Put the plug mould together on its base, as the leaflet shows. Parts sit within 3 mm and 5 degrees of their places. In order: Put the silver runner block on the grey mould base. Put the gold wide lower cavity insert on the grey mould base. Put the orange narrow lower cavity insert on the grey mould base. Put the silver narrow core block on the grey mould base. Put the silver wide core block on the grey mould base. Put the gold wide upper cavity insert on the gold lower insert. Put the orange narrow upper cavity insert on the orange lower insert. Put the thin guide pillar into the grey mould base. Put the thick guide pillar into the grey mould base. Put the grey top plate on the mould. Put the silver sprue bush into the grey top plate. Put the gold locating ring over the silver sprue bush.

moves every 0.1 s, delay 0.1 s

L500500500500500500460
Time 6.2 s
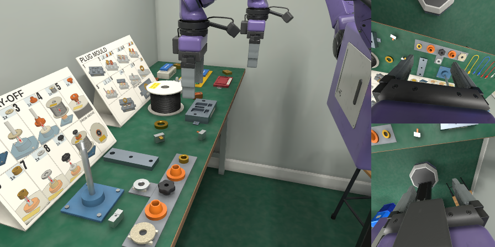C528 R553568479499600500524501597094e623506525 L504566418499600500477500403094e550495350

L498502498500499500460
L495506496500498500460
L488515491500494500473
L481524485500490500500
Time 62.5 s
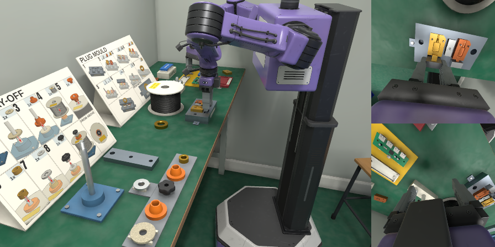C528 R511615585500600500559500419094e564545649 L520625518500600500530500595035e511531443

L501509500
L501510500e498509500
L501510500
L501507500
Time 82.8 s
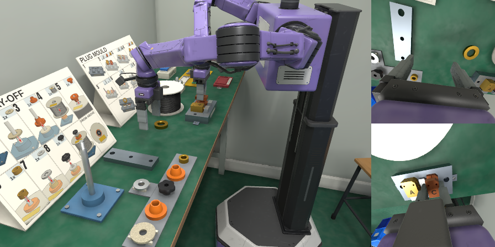C528 R515624535499600500531500595029e525525607 L469614466501600500530499595094e527537410

R499508500
R499508500
R499507500
R500504500
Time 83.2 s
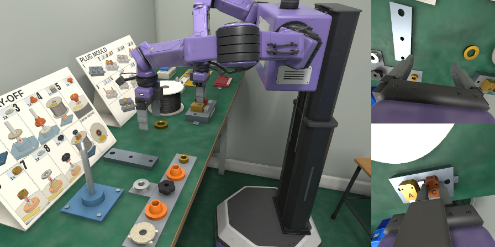C528 R515627535499600500531500595029e524528607 L469614466501600500530499595094e527537410

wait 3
R500503500500500500514
R500503500500500500509
hold
hold
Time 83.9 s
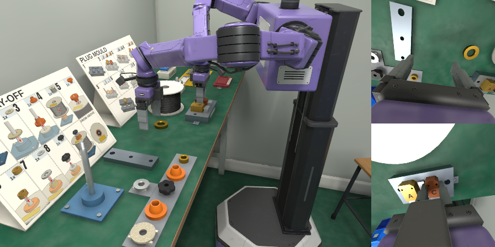C528 R515627535499600500531500595029e524528607 L469614466501600500530499595094e527537410

hold
hold
R500497500
R500492500
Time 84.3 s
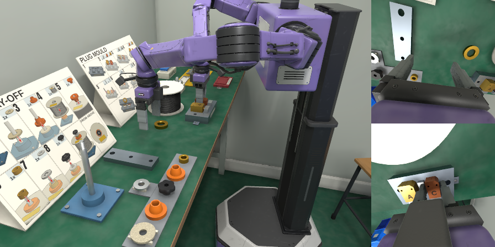C528 R515627535499600500531500595038e523528607 L469614466501600500530499595094e527537410

R501485503500499500500
R501479510500498500500
R500478524500495500496e518492530
R497480540500491500500e525497544
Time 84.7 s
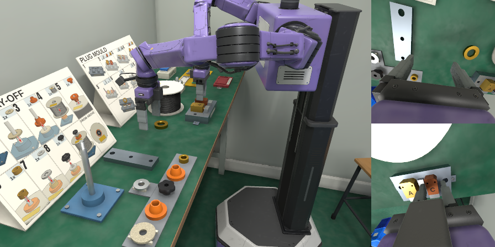C528 R515622537499600500530500595038e525526608 L469614466501600500530499595094e527537410

R492485551500487500500e532504553
R485488557500483500500e535508554
R475490556500480500500e533513547 L500500500
R465489551500478500500e528514537
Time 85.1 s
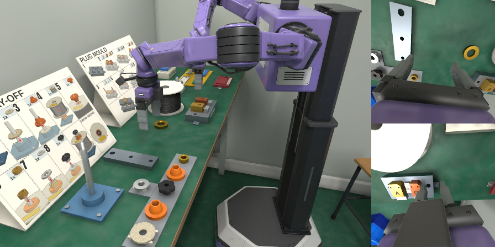C528 R512617553499600499515501599034e535526624 L469614466501600500530499595094e527538410

R456490545501478499500e518513524
R449491538501479500500e508511511
R447494531501483500500e498509502
R451498522501487500500e492508495
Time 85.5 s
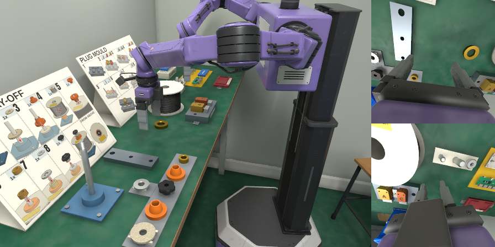C528 R498614568500600499490501599034e543531634 L469614466501600500530500595094e527537410

R462503514501492500500
R476509508501495500500
R488510503
R496507501
